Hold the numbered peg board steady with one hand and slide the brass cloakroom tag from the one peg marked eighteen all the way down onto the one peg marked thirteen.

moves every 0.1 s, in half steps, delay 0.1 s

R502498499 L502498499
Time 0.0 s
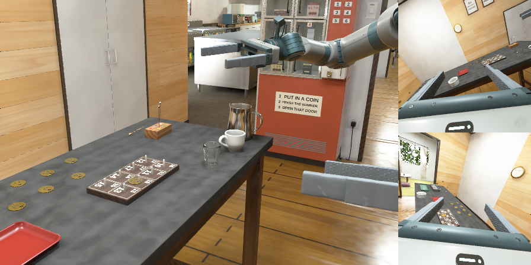C518 R510533507410507456456489589128e631540595 L535549353413507548548527584128e662596326

R498498496 L496500506499500498500
R488500492500500500460 L489502518499500494460
R470506483500500500460 L468508545499500487460
R447514471500500500460 L445512576499500483460
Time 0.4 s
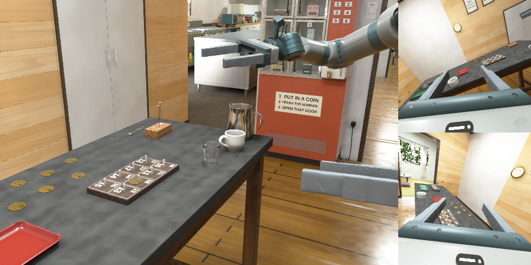C518 R509534506410507456456489589098e630540595 L534549354413509548548526584088e661595326

R431520465501500497460 L429516599497500479460
R425522462502500495460 L423518606496500477486
R428524463503502492460e400472484 L427516604496500477500
R438524465505502487467 L436514595496500477500
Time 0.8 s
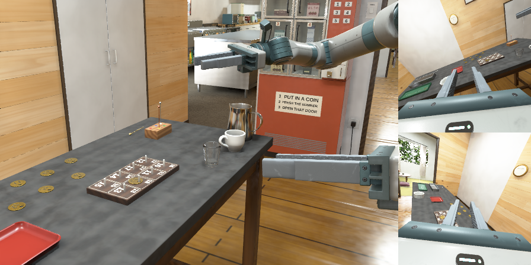C518 R497538500410509456456489589005e614540592 L521553371415520548552521583045e643595335

R442524469506504484500 L441514588497500479500
R446524474508504479500 L443514581497500479500e414486566
R448528473507504477500 L443516581498500481500e415490589
R449530475508504474500 L443516581498500481500e416488600
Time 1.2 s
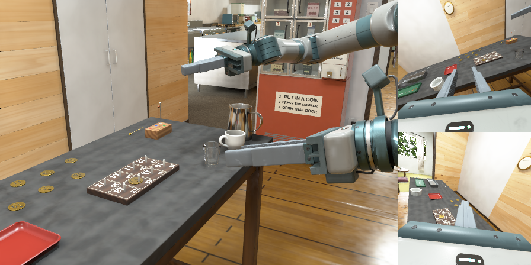C518 R488541496411517459457490590000e604536590 L513555383417529548553517583045e632594342

R445536472508504470500 L439518587497500479500e414486621
R439540468511504466500 L432520597496500477500e410476636
R434546462511504462500 L425526609497500475500e411464646
R431552459513504461500 L422528617496500473500
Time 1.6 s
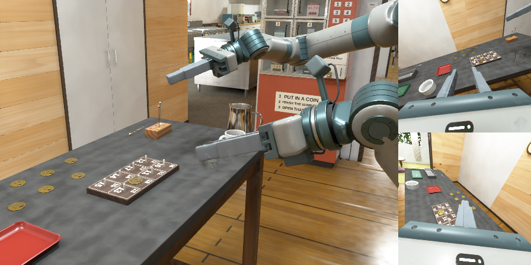C518 R479548492413533463458493591000e592536584 L502558397421539547555512583045e618591359

R433556458512504459500 L420532618496500471500
R435560459514506458500 L420534618495498474500
R439562462512506459500 L420534618495498476500e425432576
R441566463512506459500 L420536618497498479500e431430560
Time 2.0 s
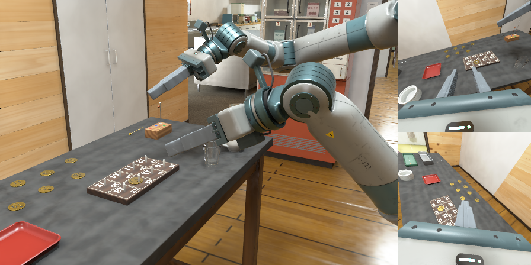C518 R467557486422554468459496591000e577540571 L489564415428551547557504582045e605584377

R446572468512506459500 L419538616497500484500e435430556
R451576470512506459500 L418544614498500490500e444432556
R457580473513506461500 L419548612499500494500e447430544
R465586476513506461500 L421554611e449428532
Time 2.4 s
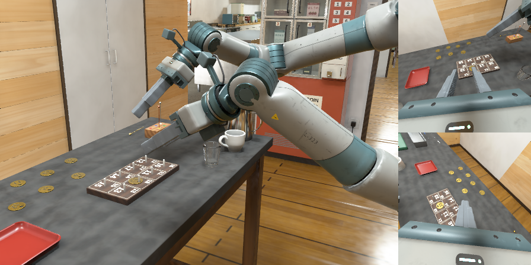C518 R458569481435572474462499592000e563542557 L475571434433558546557500582045e595573387

R474588481514506463500 L427562599e452428524
R484584485512506468500 L437572584e457432522
R492572493510506473500 L452570559e466444518
R498552496508506479500 L472560535e480462514
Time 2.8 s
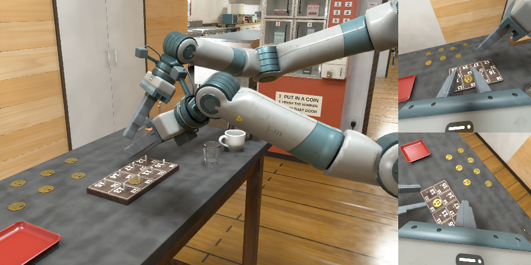C518 R454583478450585481464500593000e554542543 L463581451434559546557500582045e587562392

R504536498 L487544515501498502500e489480509
R504520498503502492500 L496528502
R504510500 L499514498
R503504501 L501506497
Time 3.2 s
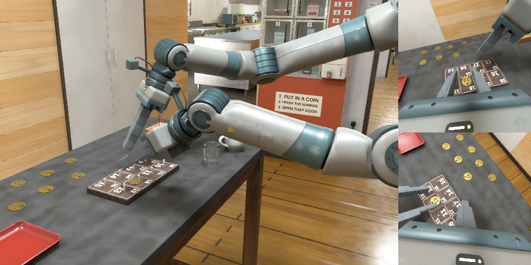C518 R454589478457589484466500594000e552543537 L460588454433559546557500582045e585558393

hold
hold
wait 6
R505494498 L505494498
L507494497
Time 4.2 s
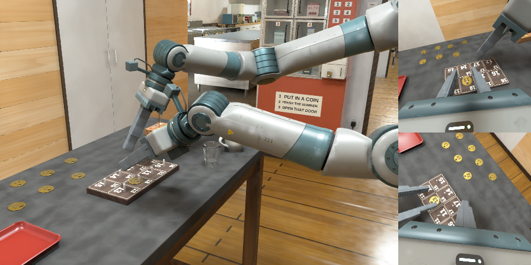C518 R454590478457589484466500594000e552543537 L460589454433559546556500583045e585558394

hold
hold
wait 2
R504502498 L506500499
R505510498 L508504498
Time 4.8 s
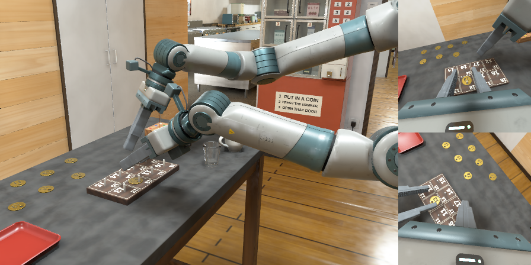C518 R454590478457589484466500594000e552543537 L461589453433559546556500583045e586559393

R505522498 L510514498
R505532498 L508522498
R505538498 L506526499
R504538498 L504528498
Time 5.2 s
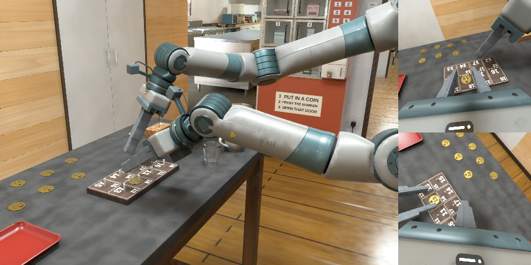C518 R454593478457589485466500594000e552544537 L461591453433559546556500583045e586560393

R504534498 L504526498
R502526499 L504526498e495494498
R504518498 L504522498e494492496
R504512498 L504518498
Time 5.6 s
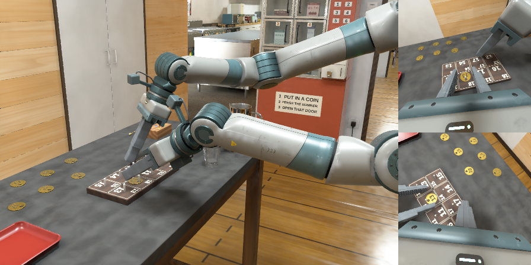C518 R454599478457589484466500594000e553547537 L461596454433559546556500583045e587561393

L504512498
L502508499
hold
hold
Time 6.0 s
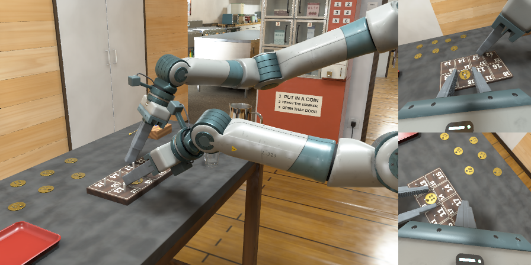C518 R454599478456589484466500594000e553547537 L462598453433559546556500583045e587561393

hold
L502498499
L502496499
L500498500
L500500500
hold
L502500499500500500477
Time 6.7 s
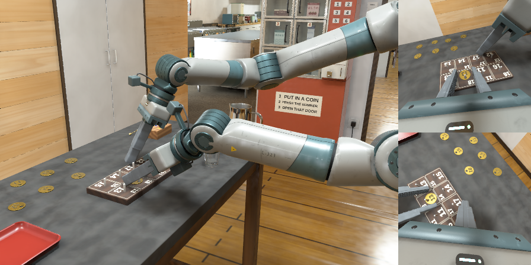C518 R454599478456589484466500594000e553547537 L461598454433559546556500583045e587560393

hold
hold
hold
hold
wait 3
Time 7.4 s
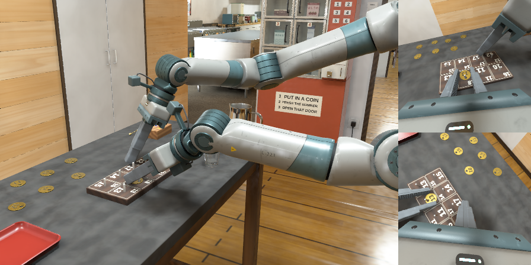C518 R454599478456589484466500594000e553547537 L461598454433559546556500583034e586560393

L503496497
L503492497
L501486497
L502478499
L502472499
L502468499
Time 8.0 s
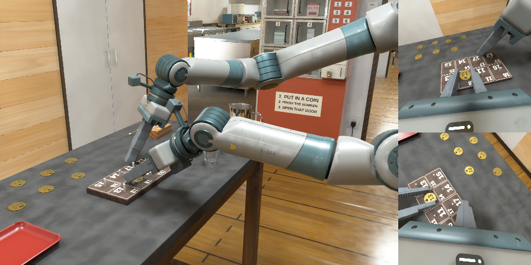C518 R454599478456589484466500594000e553547537 L461596454433559546556500583034e586560393

L502466499
L502464499
L500468496
L497472488
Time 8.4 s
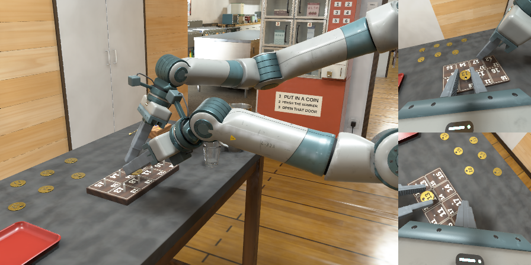C518 R454599478456589484466500594000e553547537 L461592454433559546556500583034e586560393

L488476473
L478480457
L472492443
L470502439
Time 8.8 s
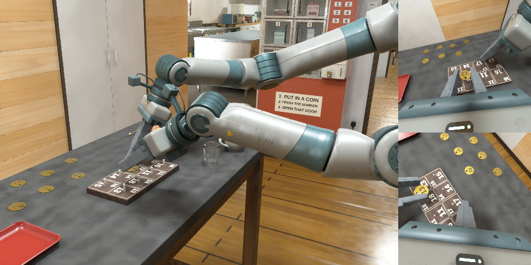C518 R454599478456589484466500594000e553547537 L458588448433559546557500582034e584557390

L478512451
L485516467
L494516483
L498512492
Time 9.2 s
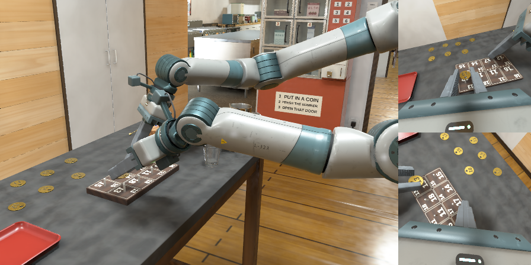C518 R454599478456589484466500594000e553547537 L455590442433559546557500582034e582554388

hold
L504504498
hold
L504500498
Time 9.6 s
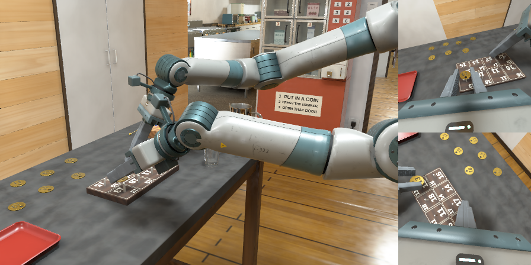C518 R454599478456589484466500594000e553547537 L455592442433559546556500583034e582554388

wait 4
L502500499
L502502499
L502502499
L504506498
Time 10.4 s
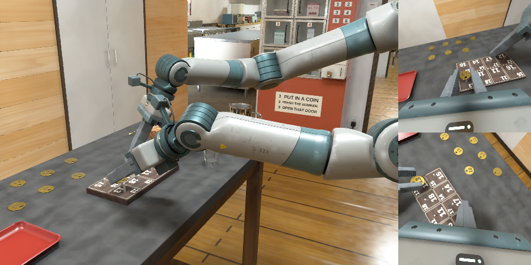C518 R454599478456589484466500594000e553547537 L455592442433559546556500583034e582554388

L504510498
L504516498
L504520498
L504520498
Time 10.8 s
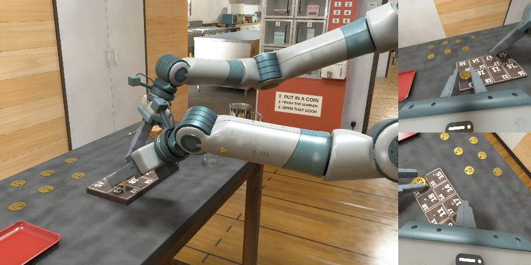C518 R454599478456589484466500594000e553547537 L455595442433559546556500583034e582554389

L504520498
L504516498
L502512499
hold
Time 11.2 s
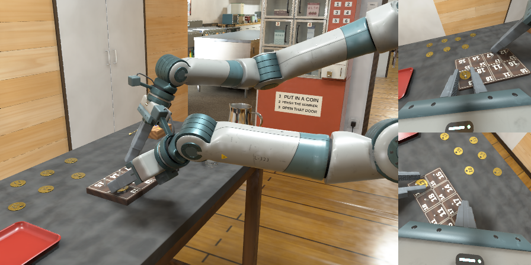C518 R454599478456589484466500594000e553547537 L454598442433558546556500583034e582554390

hold
hold
hold
L504500498
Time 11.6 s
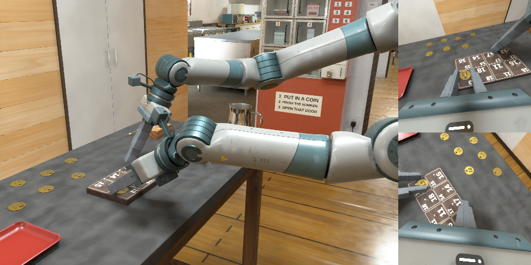C518 R454599478456589484466500594000e553547537 L454598441433559546556500583034e582554390

hold
L504500498500500500511
hold
hold
L504494500
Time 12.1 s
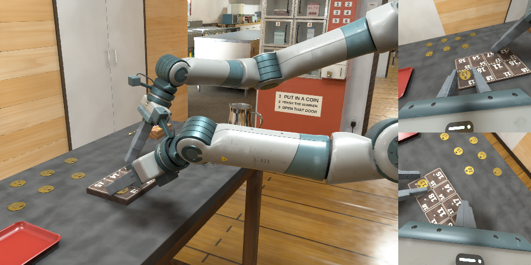C518 R454599478456589484466500594000e553547537 L454598441433558546556500583045e583554390

R504506498 L504484500
R504498498 L504466498e493490490
R504486498 L504444498e491488484
R504462498 L502420495
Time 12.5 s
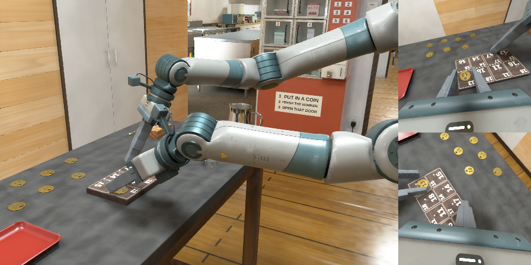C518 R454599478457589484466500594000e553547537 L454595442433559546556500583045e582554388

R502432499 L505404491
R502398508 L506394480
R503376521 L507392466
R502370543 L505398449
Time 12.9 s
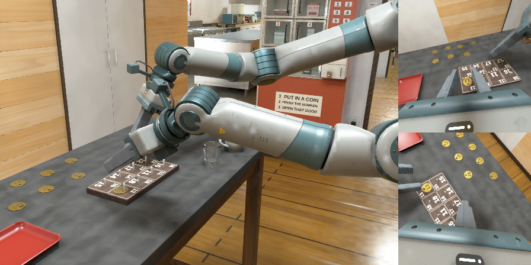C518 R454587479457589484466500594000e552541538 L455580439433559546556500583045e581553384

R500376562500500500540 L506408440500500500540
R500402564500500500540 L505428445500500500540
R501430555500500500540 L505448454500500500540
R502460532500498500540 L505470472500500500540
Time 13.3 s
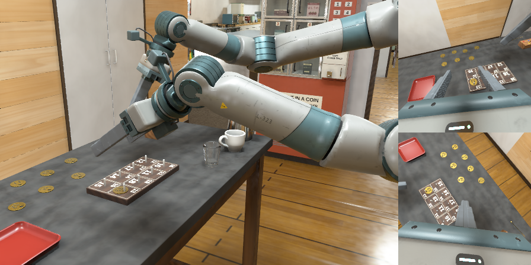C518 R454571487457589484466500594000e551535543 L455568432433559545556500583085e580551379

R503480516500500500540 L504486485500500500540
R502490504500500500540 L504494494500500500540
R503496501500500500540 L503498497500500500540
R502496499500500500540 L504498498500500500522
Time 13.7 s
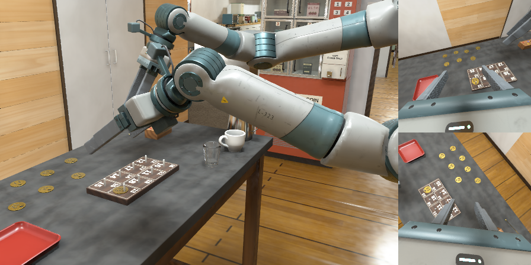C518 R454568490457589484466500594076e552532545 L455566429433559545556500583121e580550377

R504498498500500500540 L504498498
R504498498500500500526
hold
hold
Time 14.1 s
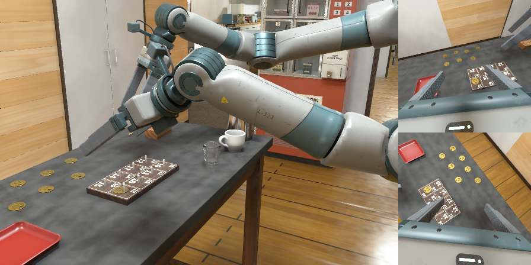C518 R454568490457589484466500594128e552532545 L455566429433559545556500583128e580550377

R502496499
hold
hold
hold
